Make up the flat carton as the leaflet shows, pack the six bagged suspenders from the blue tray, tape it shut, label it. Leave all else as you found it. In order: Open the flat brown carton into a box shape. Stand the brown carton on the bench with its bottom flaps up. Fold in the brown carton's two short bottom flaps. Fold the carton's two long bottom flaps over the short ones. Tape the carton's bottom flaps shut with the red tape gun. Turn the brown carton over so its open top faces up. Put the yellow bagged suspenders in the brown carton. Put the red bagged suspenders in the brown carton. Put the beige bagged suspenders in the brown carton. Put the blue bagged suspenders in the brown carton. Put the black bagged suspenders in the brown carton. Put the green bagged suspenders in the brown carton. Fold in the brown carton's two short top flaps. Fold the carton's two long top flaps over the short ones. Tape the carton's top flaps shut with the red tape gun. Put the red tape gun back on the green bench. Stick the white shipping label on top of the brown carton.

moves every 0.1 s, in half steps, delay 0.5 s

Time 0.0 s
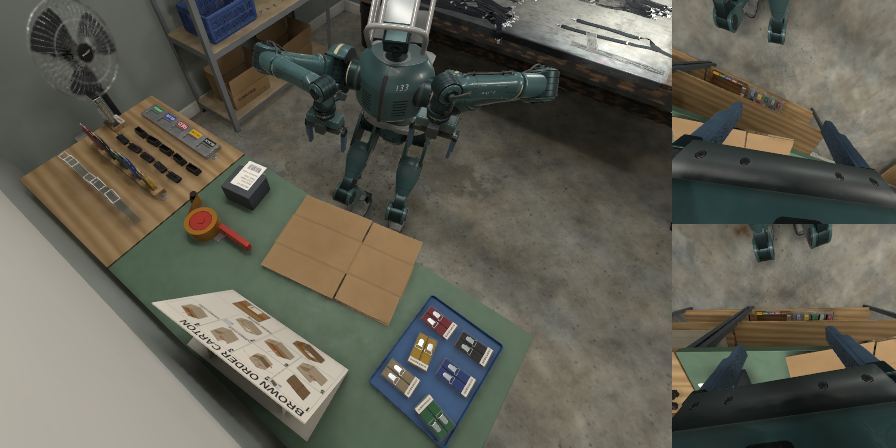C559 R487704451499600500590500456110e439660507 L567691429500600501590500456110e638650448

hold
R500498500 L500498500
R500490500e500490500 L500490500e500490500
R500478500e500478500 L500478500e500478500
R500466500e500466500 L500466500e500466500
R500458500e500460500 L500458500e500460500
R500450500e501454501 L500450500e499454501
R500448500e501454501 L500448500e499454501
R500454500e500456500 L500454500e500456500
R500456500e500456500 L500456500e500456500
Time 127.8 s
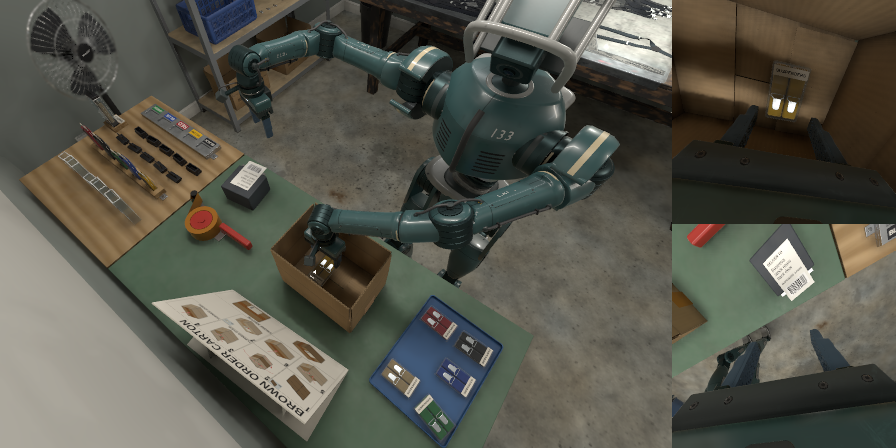C559 R440676442500600500443500582071e490640495 L488728355500600500421500561070e557650337

L561442463500476500500e550438437
L592470444500470500500e575446406
L613488433501470499500
L619498430501470499500
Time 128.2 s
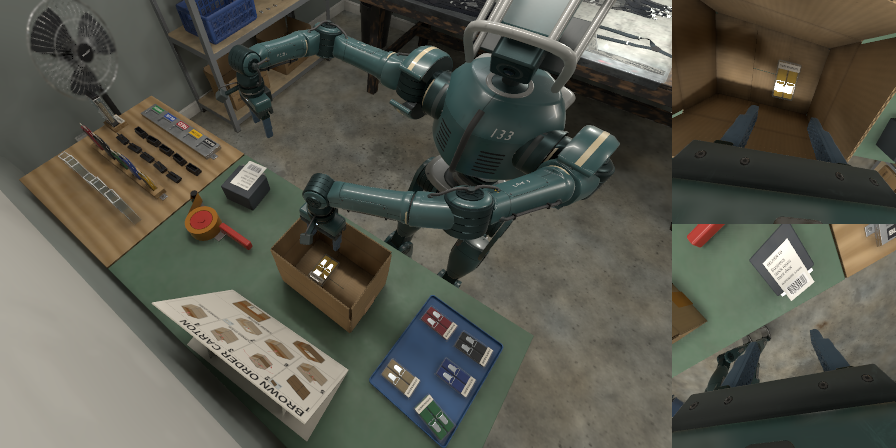C559 R440676442500600500443500582071e490640495 L488700355499600500420500560070e559633334

L617502431500470500500
L616502430499468499500
L619502430500468497500
L619504430501468499500
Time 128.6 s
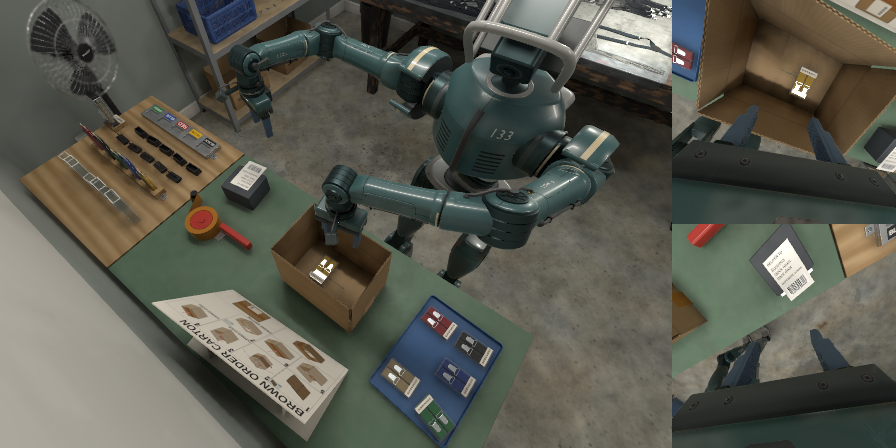C559 R440676442500600500443500582071e490640495 L503685347499600500410499543070e569620321

L615510431501466499500
L609520434500464497500e615504467
L592538444499458499500e594512478
L573558456499454499500e571522481
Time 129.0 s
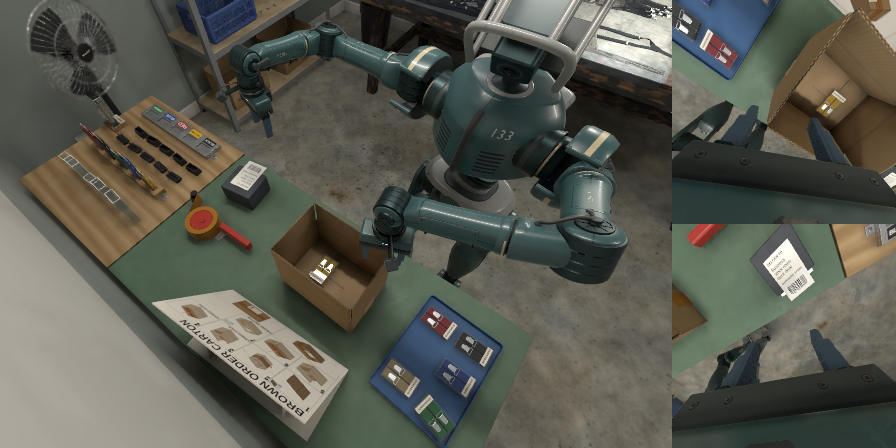C559 R440676442500600500443500582071e490640495 L527685333499600500402499522070e590613304

L552580467500448500500e542532484
L537596474500442500500
L530602482500438500500e506552484
L525602485500438500503e509568481
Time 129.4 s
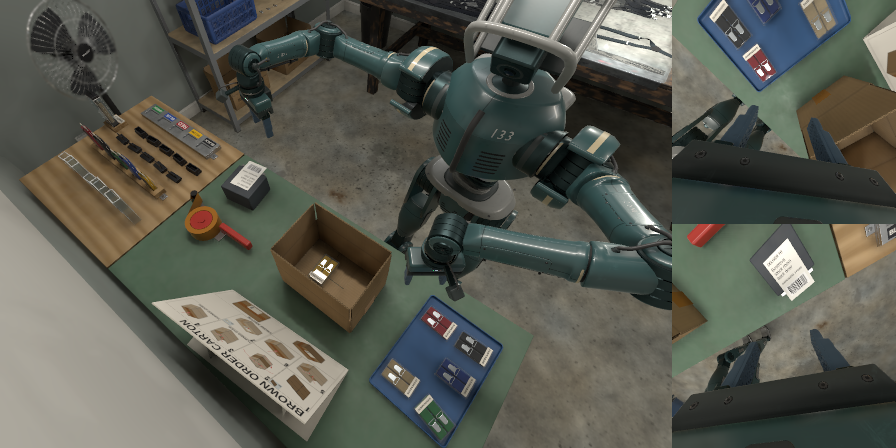C559 R441676442500600500443500582071e490640495 L550687319499600500400499497070e615613294

L522600488500438500500e511578483
L518590489500440500500e512576487
L511554494500462500500e505548494
L504518498500486500500
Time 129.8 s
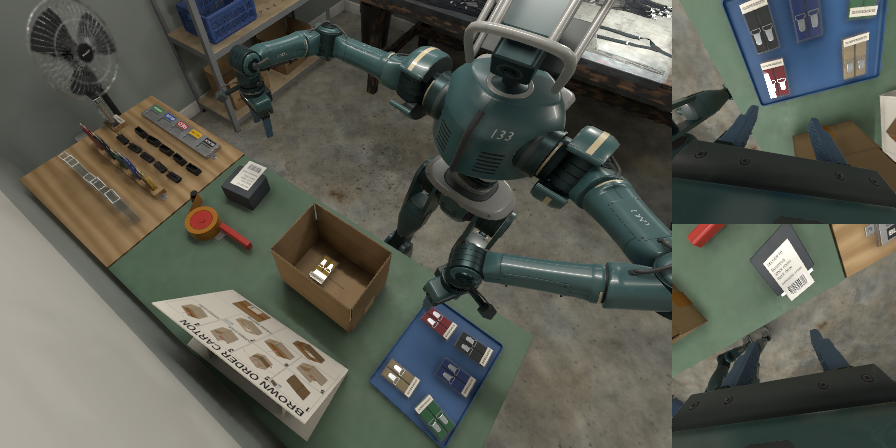C559 R440676442500600500443500582071e490640495 L561705313500600500409500459070e625619290

L499500499
hold
hold
hold
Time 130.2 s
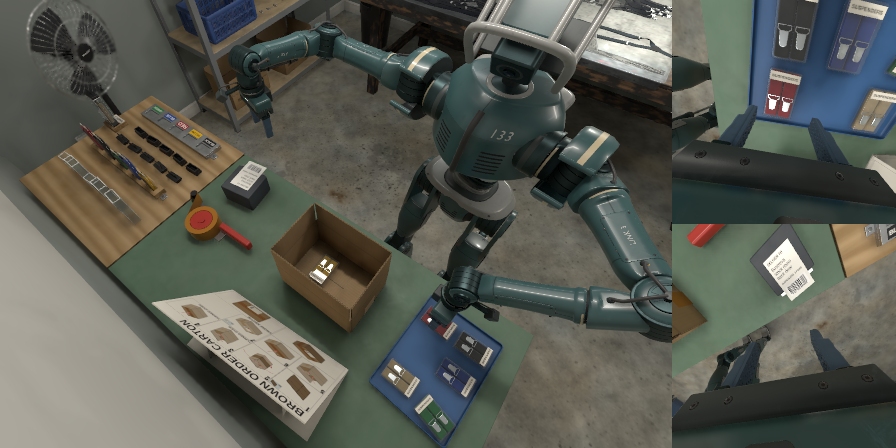C559 R440676442500600500443500582071e490640495 L565724311500600500434500424073e627634287

L507524498500506500500
L514548497500512500500e507540498
L515558498500512500500e508546497
L510552498500508500500e500536500
L503546500e497530500
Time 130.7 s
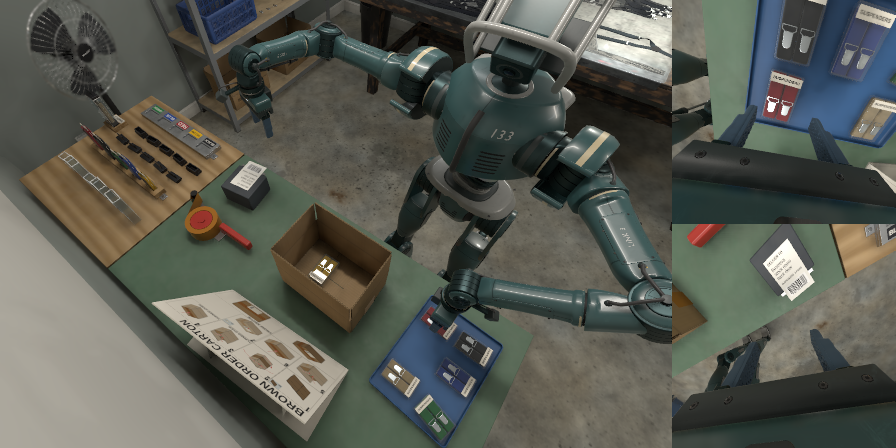C559 R440676442500600500443500582071e490640495 L565725310500600500436500423073e628636287

L500538500e499536501
L499522501e501526501
L500510500
hold
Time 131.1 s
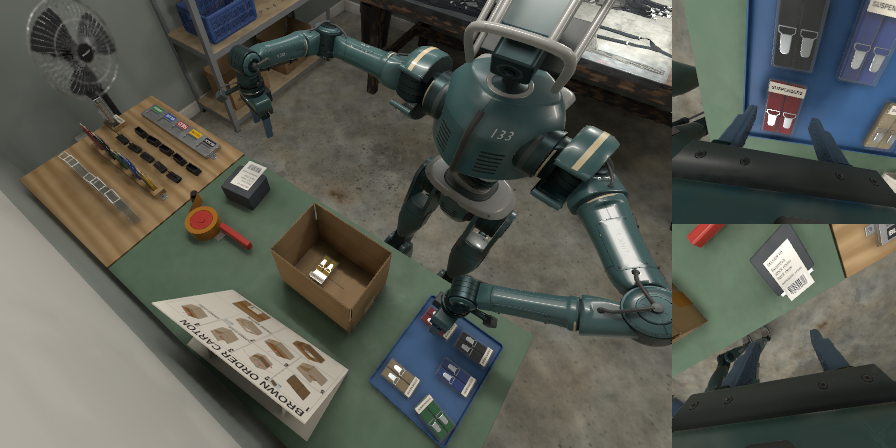C559 R440676442500600500443500582071e490640495 L568734310500600500431500428073e629642286

L500500500500500500481
hold
hold
hold
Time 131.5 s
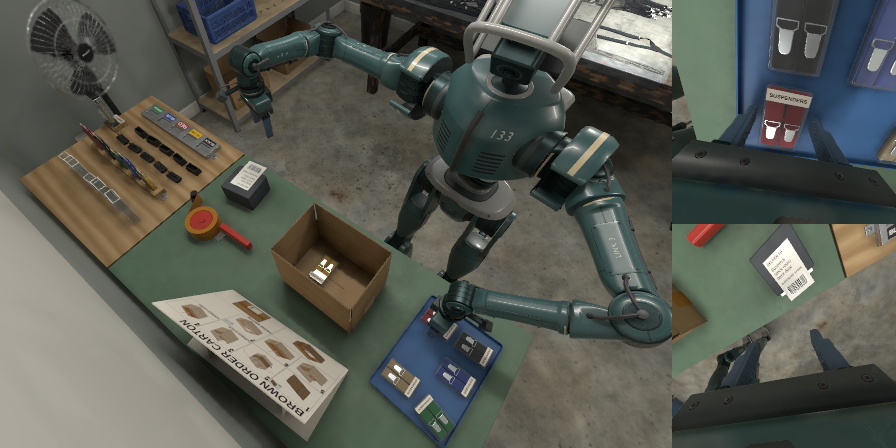C559 R441676442500600500443500582071e490640495 L568741310500600500430500428073e628649287

hold
hold
L500478500
L500454500
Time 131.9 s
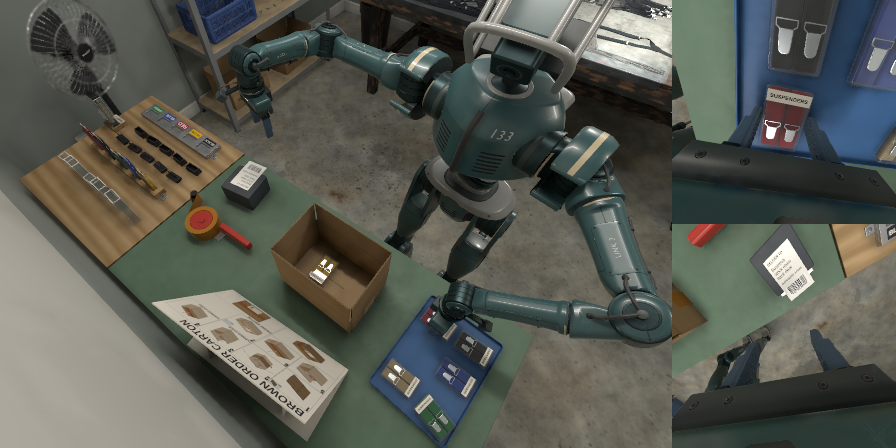C559 R440676442500600500443500582071e490640495 L568741310500600500430500428060e628649287

L499420501500504500500
L494396503500514500500
L487386505500534500500e509448502
L479388511500554500500e497442503
L471388514500564500500
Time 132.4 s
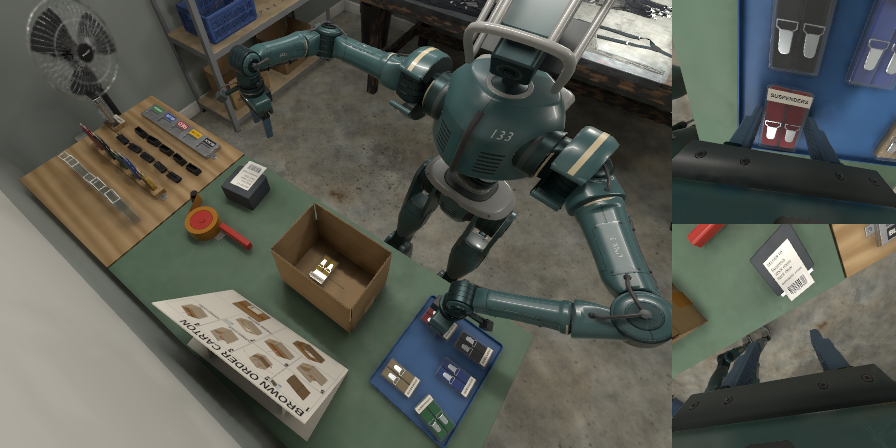C559 R440676442500600500443500582071e490640495 L568738310500600500430500428057e629648286

L467388516501562499500
L463388517500560497500
L454394520500556500500
L435414530500554500500
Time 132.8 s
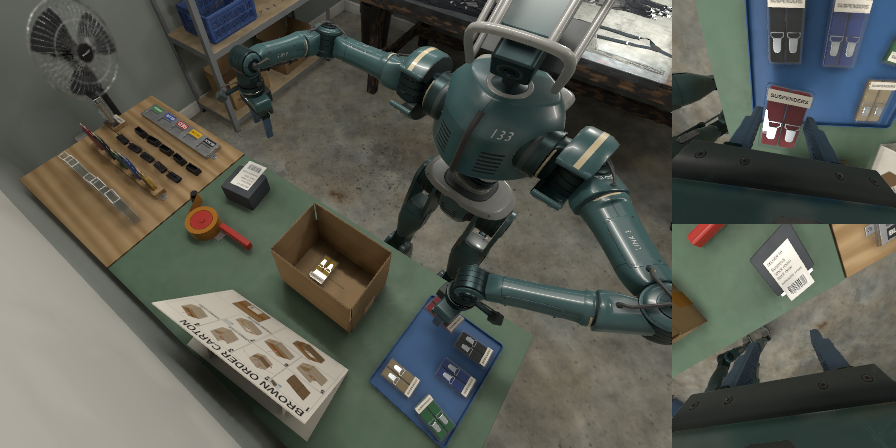C559 R441676442500600500443500582071e490640495 L566717311500600500419500441057e633640286

L415438539500550500500
L395466550500546500500e384474529
L379486555500544500500
L374496558500542500500
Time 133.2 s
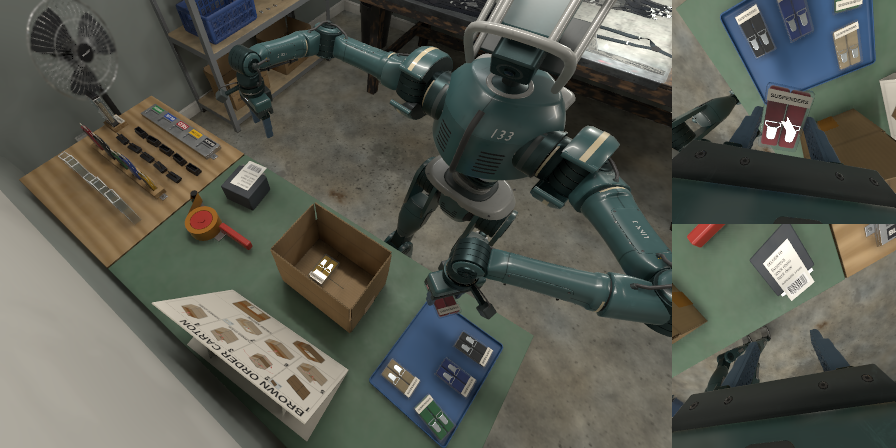C559 R440676442500600500443500582071e490640495 L560696313500600500403500477057e629629288

L374500558501540501500
L375508556500538503500
L382518552500538503500
L410542539500532503500
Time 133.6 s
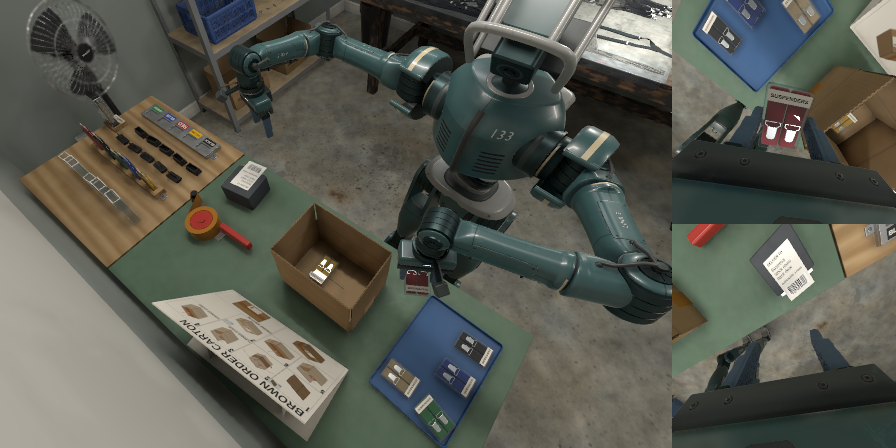C559 R440676442500600500443500582071e490640495 L540682322500600500402500518057e611622291

L442572525499526501500
L471606508499518501500
L490628499500510503500
L498638496500504503500
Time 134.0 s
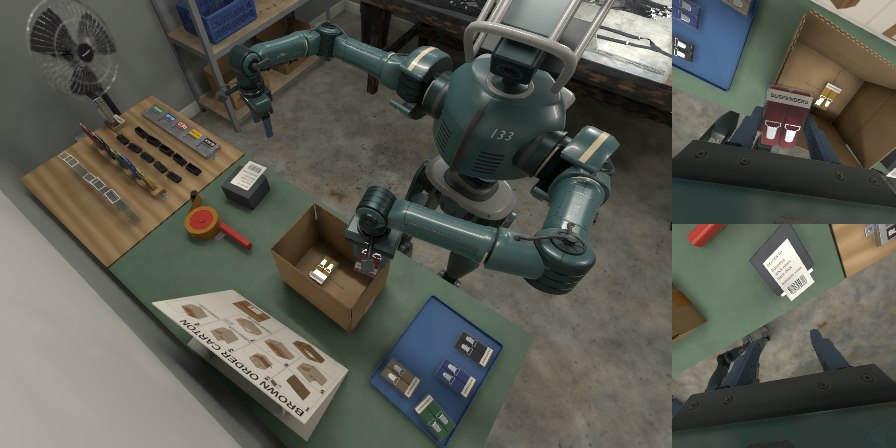C559 R440676442500600500443500582071e490640495 L514682334501600500411501545057e585623304

L500638497
L500634500
L500624500
L500594500
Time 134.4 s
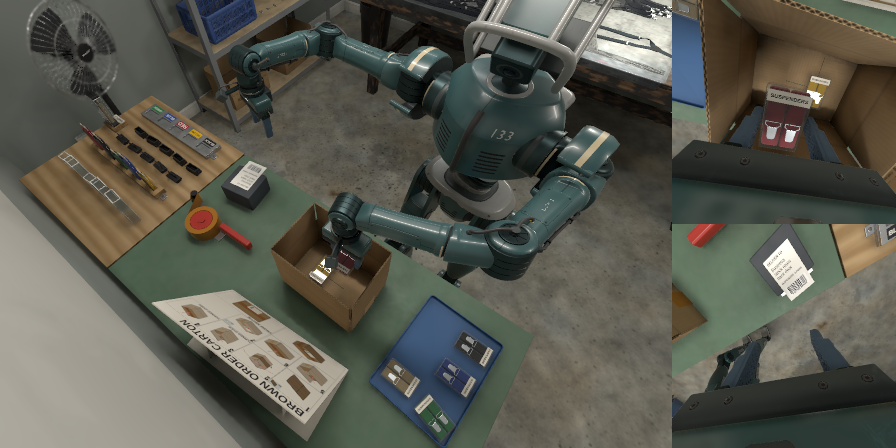C559 R440676442500600500443500582071e490640495 L503695339501600500420501560057e572632313

L500560500500500500513
L501528499
hold
hold
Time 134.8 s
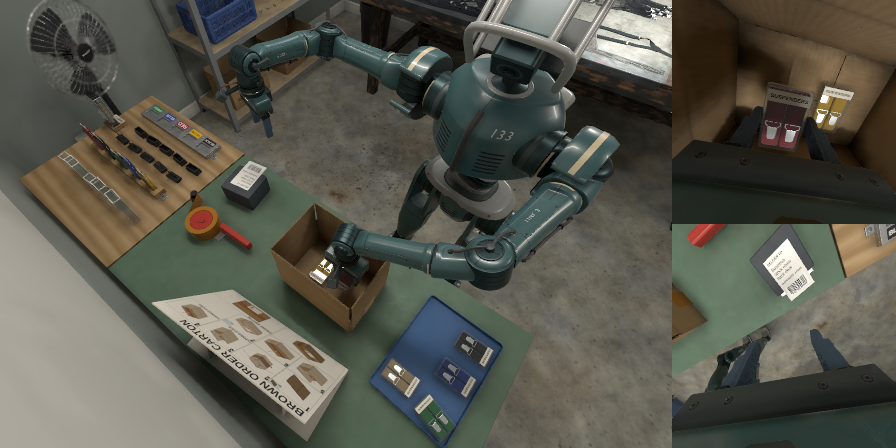C559 R440676442500600500443500582071e490640495 L503724339500600500421500561057e570648314

L500490500
L500442500
L500390500
L499362499
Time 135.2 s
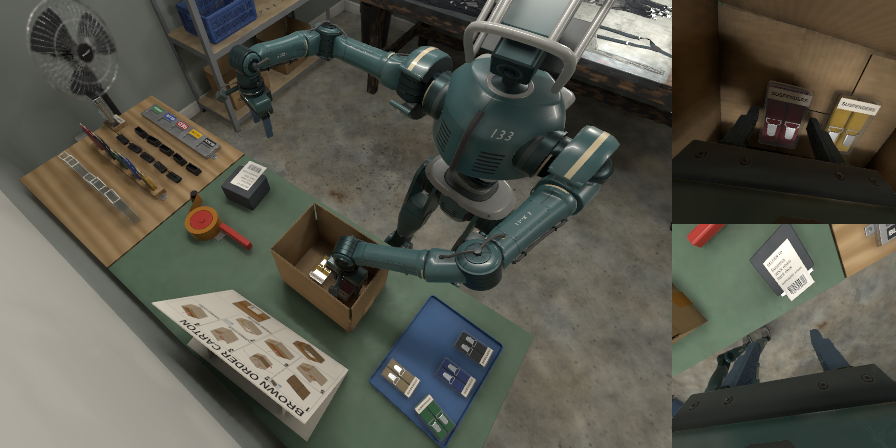C559 R440676442500600500443500582071e490640495 L503739339500600500421500561070e569656317

L501360501e509416487
L501360501500496500500
L503364497500494500500
L511386483501486499500
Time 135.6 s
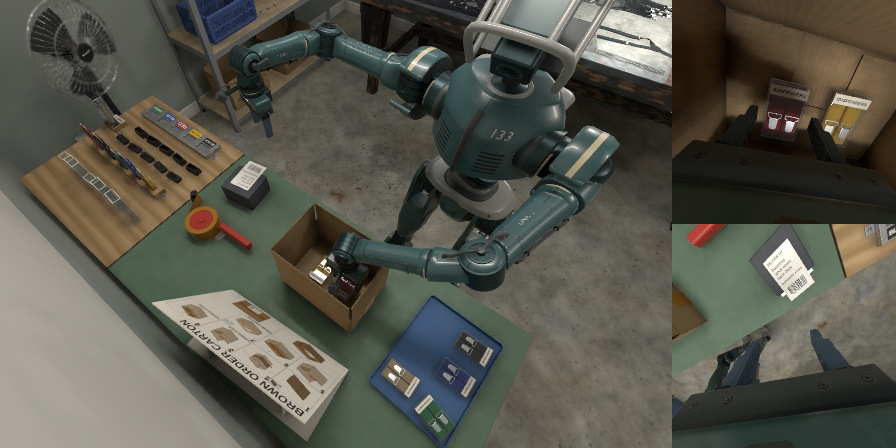C559 R440676442500600500443500582071e490640495 L503735339500600500421500561070e569654316

L522414461501478499500
L542448425501470499500
L559474394500464500500
L567494377499462499500
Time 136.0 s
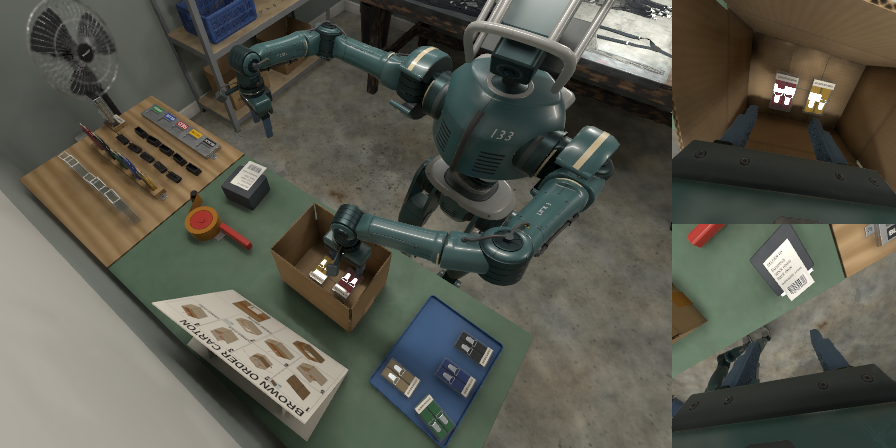C559 R440676442500600500443500582071e490640495 L503705339499600500420500560070e571637312

L568500375499462499500
L568502375500460500500
L568506378500458500500
L562524391500456500500
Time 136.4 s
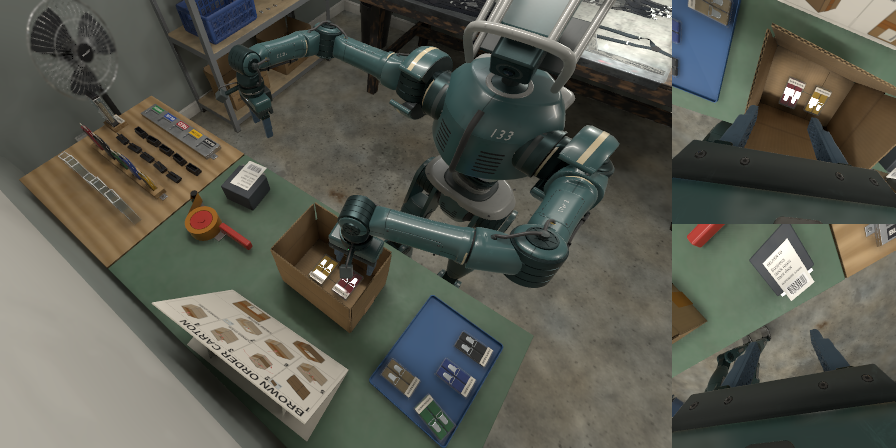C559 R440676442500600500443500582071e490640495 L509685328500600500411499545070e578627308

L551544409500452500500
L537572430500446500500
L526594451500442500500
L517608467499440499500e503542494
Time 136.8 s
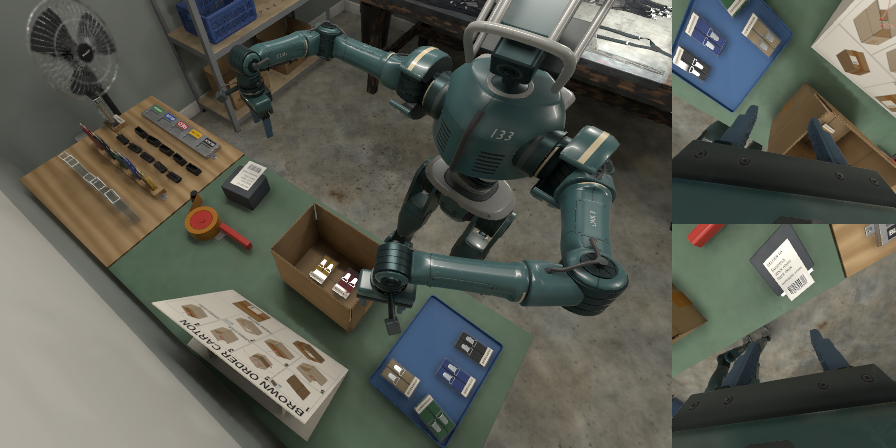C559 R440676442500600500443500582071e490640495 L522685305499600500402500521070e596627296

L513610474499436499503e499538499
L512608478500434500500
L509600481500440500500
L505562488500462500500
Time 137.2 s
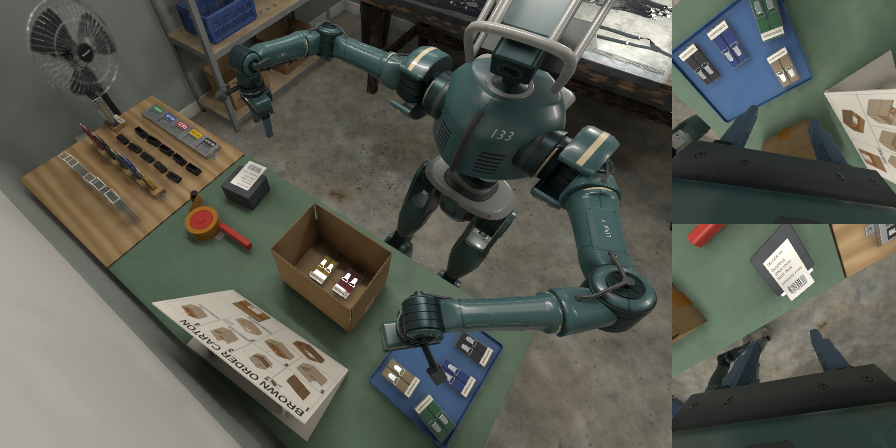C559 R441676442500600500443500582071e490640495 L534697284499600500402499481070e607632290

L501522496
L500500500499498501500
hold
hold
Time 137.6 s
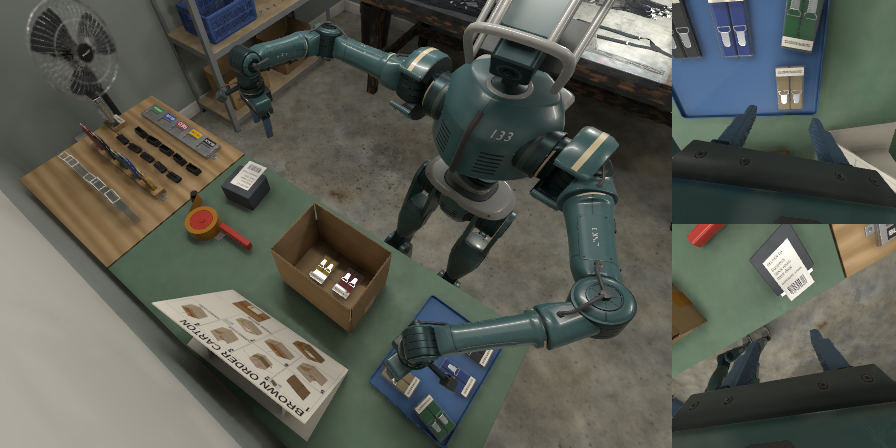C559 R440676442500600500443500582071e490641495 L536717279500600500417500444073e607641290

hold
L495524493500492500500
L494548486500484500500
L497558489500486500500
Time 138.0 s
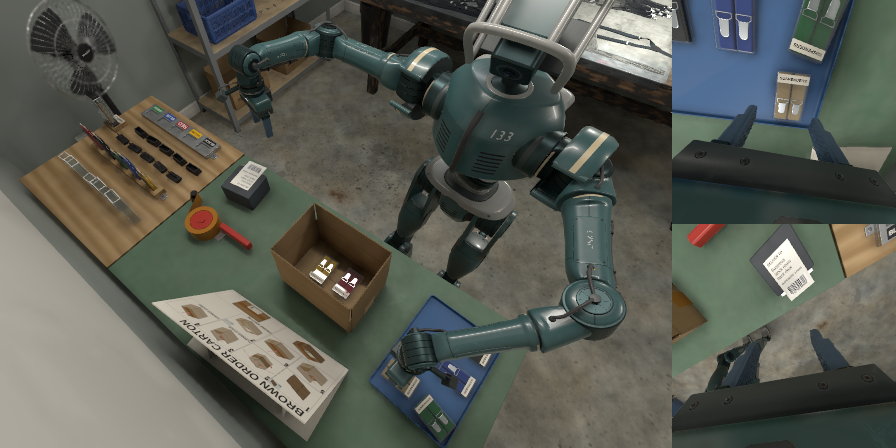C559 R440676442500600500443500582071e490640495 L537725278500600500428500430073e606645290

L498550493500492500500
L499544499
L499538499
L500526500
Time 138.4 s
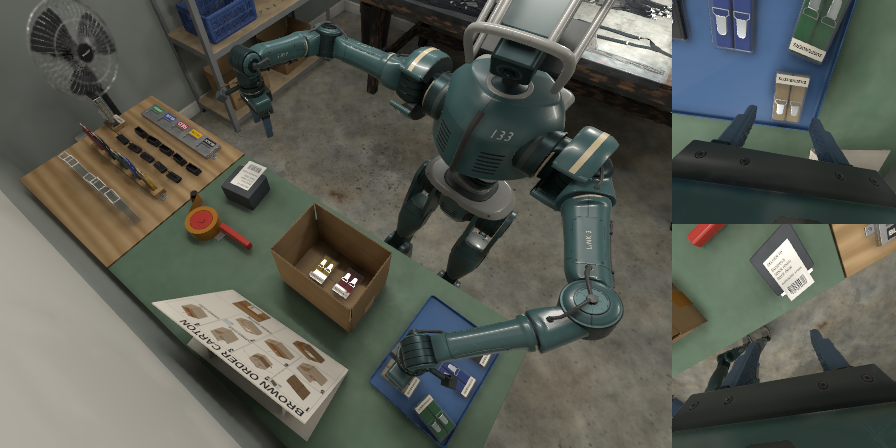C559 R441676442500600500443500582071e490640495 L537728277500600500431500428073e606646290

hold
hold
L500498500500500500481
hold
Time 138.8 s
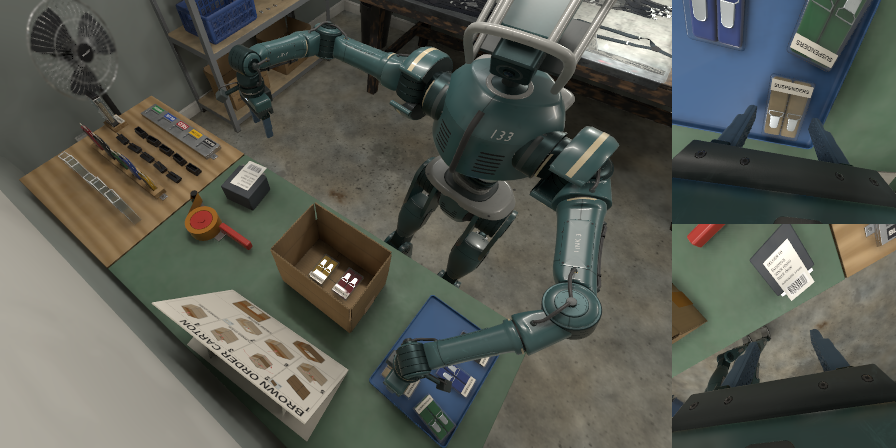C559 R441676442500600500443500582071e490640495 L536738276500600500435500424073e602652292

hold
hold
hold
hold
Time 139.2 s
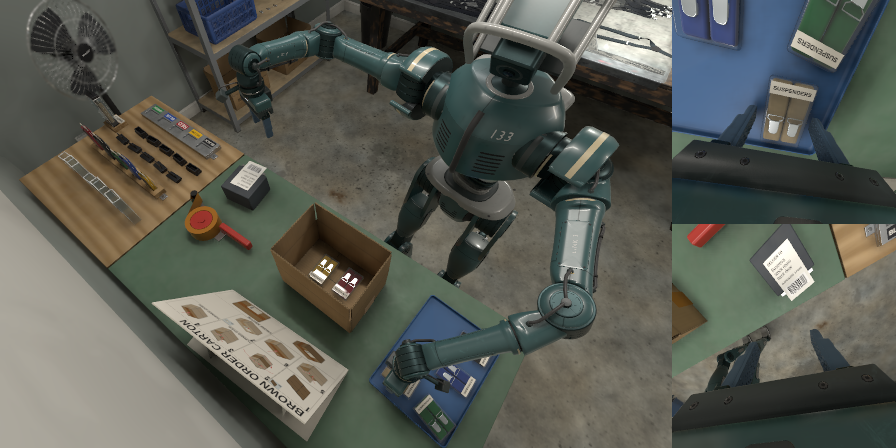C559 R440676442500600500443500582071e490640495 L536741276500600500435500424073e601654292

L500480500
L500456500
L499424501500504500500
L500404503500510500500
L495394509500530500500
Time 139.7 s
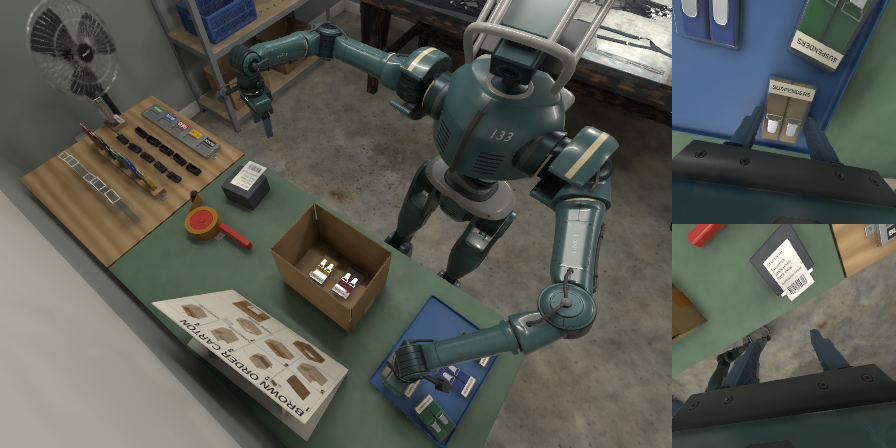C559 R440676442500600500443500582071e490640495 L536741276500600500435500424057e601654292

L492394514500550500500
L488396519500560500500
L487396520501562499500
L485392525501560499500e493446507
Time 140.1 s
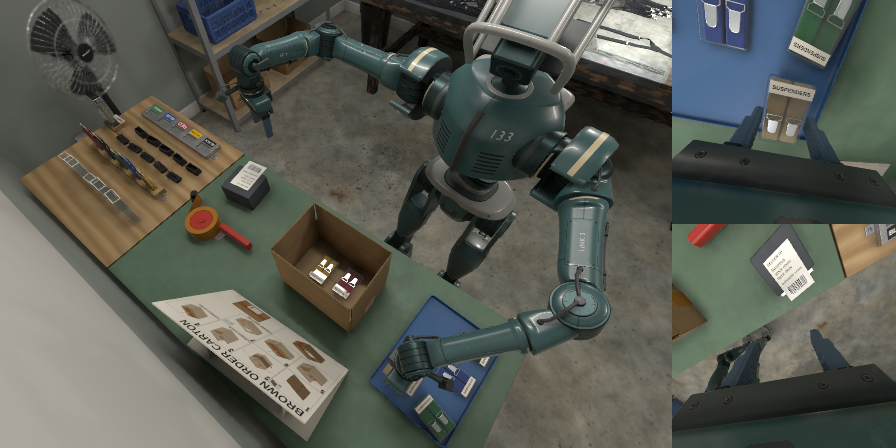C559 R440676442500600500443500582071e490640495 L536729276500600500433500425057e603649291

L480390533500558500500
L470406548500554500500
L460428564500548500500
L446456583500540500500
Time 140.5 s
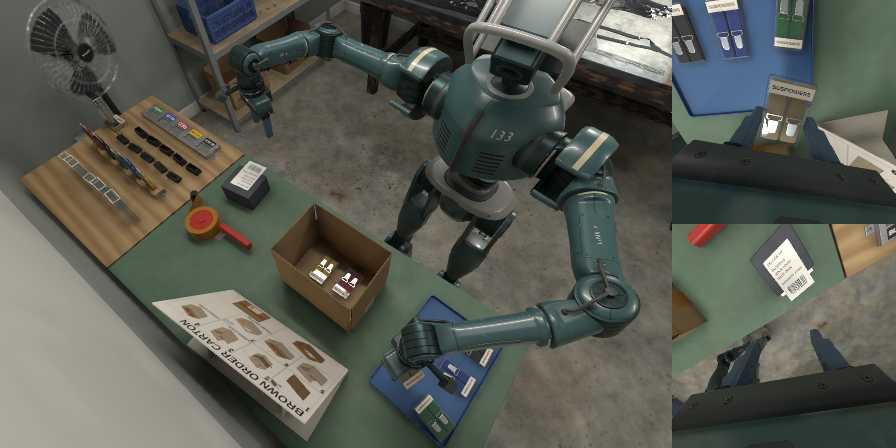C559 R440676442500600500443500582071e490640495 L534707279500600500412499453057e607639290

L435476600500536500500
L430492609500532497500
L428498611500530500500
L428502613501528501500
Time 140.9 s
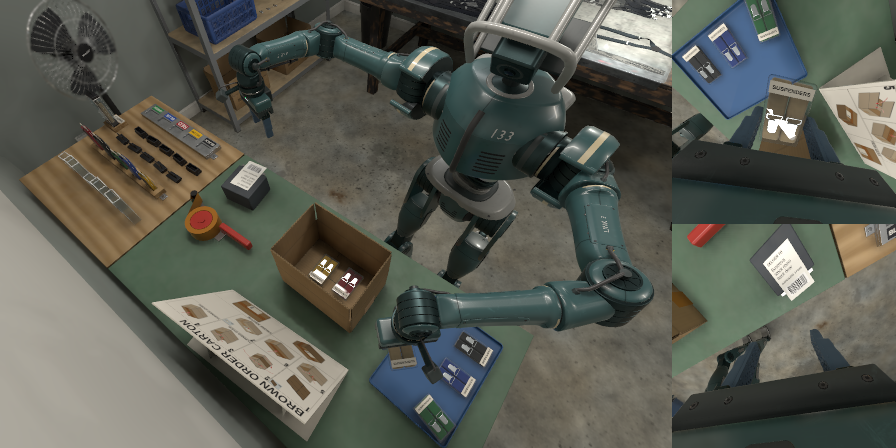C559 R441676442500600500443500582071e490640495 L530688285500600500401500488057e604628292

L430500612501528501500
L430500612500528500500
L427500612500528500500
L428504613500528500500
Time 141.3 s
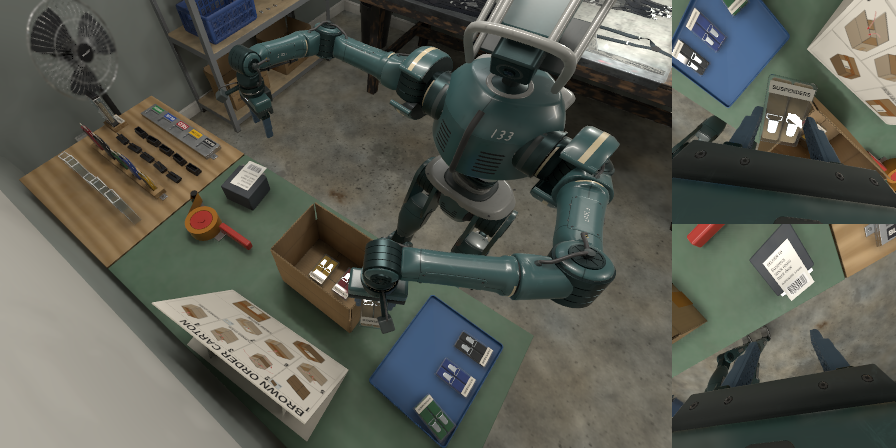C559 R440676442500600500443500582071e490640495 L518682305500600500401500515057e591625299

L432512606500528503500
L447536584500524503500
L464560557500520500500
L481594526500516500500
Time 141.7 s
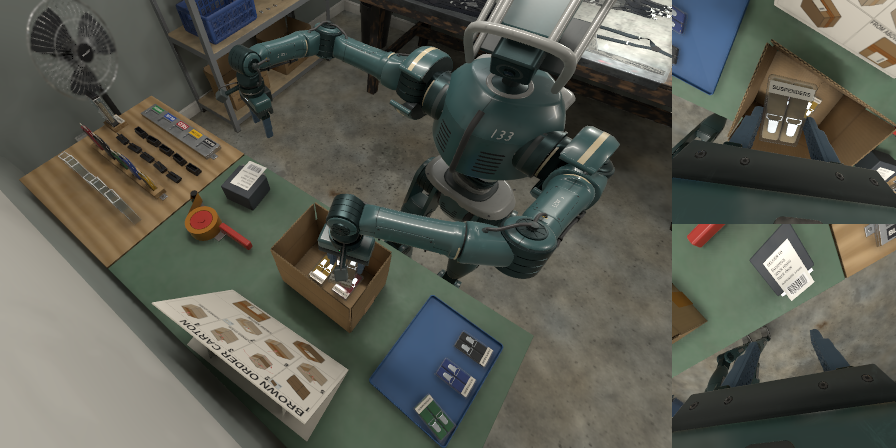C559 R440676442500600500443500582071e490640495 L501682331501600500408501538057e575626311

L490616507500514503500
L499628499
L500630500
L500626500
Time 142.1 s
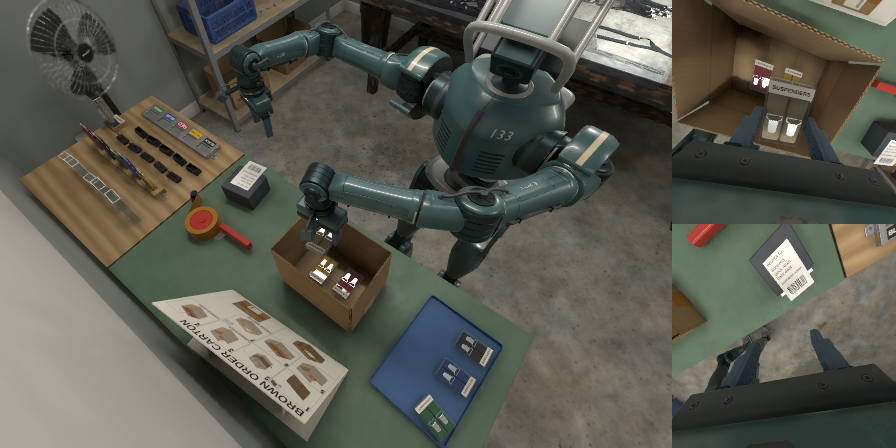C559 R440676442500600500443500582071e490640495 L489685350500600500415500553057e561630330

L499614499
L499586499
L500556500500500500513
L500526500
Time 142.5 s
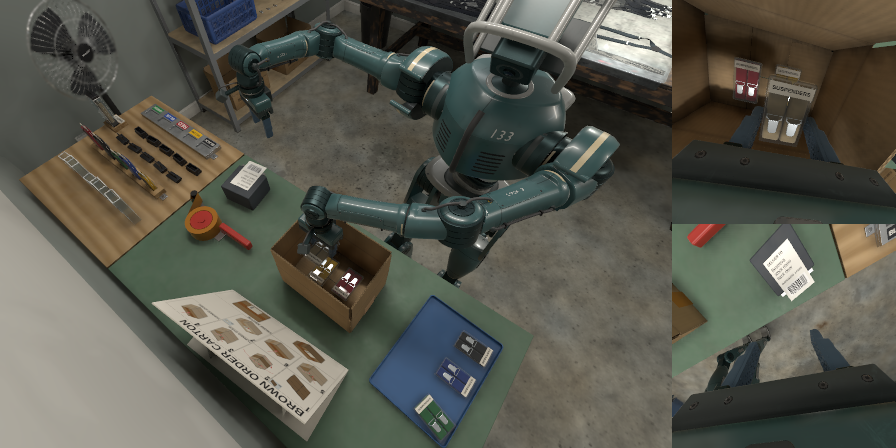C559 R440676442500600500443500582071e490640495 L486711353500600500421500561057e558642334

hold
L500500500
L500490500
L500444500
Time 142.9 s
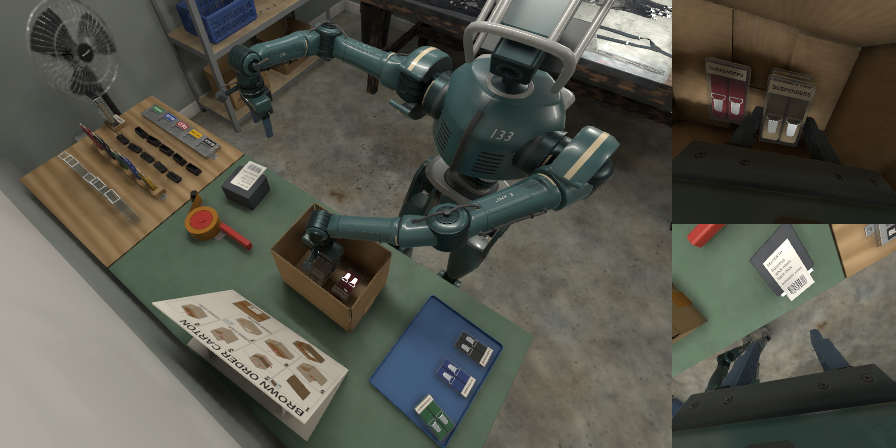C559 R440676442500600500443500582071e490640495 L486733353500600500421500561059e557656339

L500392500
L500364500
L503362500
L503364500500494500500
